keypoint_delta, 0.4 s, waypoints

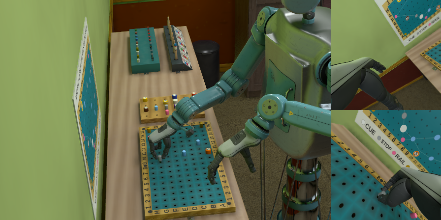R -96 1135 1584, -7 100 -1, -99 -7 -8, 4, tips 15 32 124, 16 57 125, 7 45 64. L 126 861 1104, 0 100 0, 97 0 25, 96, tips 15 12 123, 21 -106 124, 4 -106 125. Base. Camera 1189, -3 51 86, 100 6 0

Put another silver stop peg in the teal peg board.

R500508500496500500505501501t501508498i501493498m500500500 L500500500 B500500500
